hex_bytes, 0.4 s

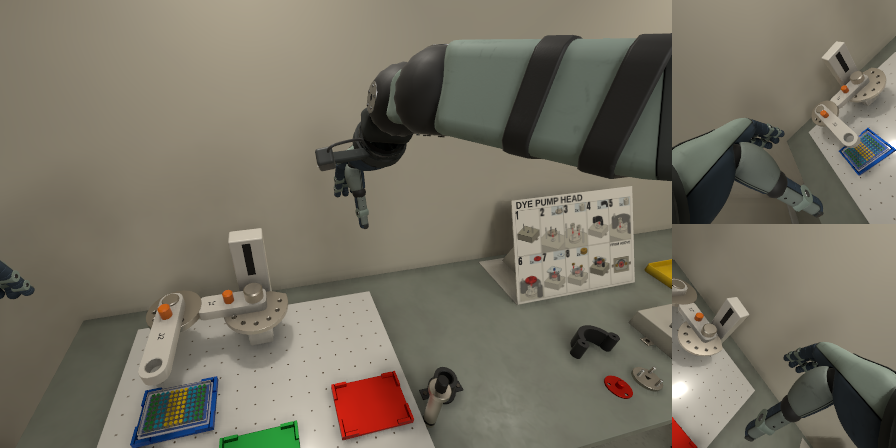R 25 252 422, 0 100 0, -33 0 94, 81, tips 13 -10 103, 18 89 104, 3 89 105, -11 90 102. L -357 275 219, 0 100 0, 33 -1 -94, 81, tips 13 10 103, 18 -89 104, 3 -89 105, -11 -90 102. Base. Head -19 34. Camera 679, 0 56 83, 100 0 0

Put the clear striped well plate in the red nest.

7F47F67FC80080080000080080080080080080080080080080080080080C80A7F88008008000008008008008008008008008008008008008009E18786BC800800
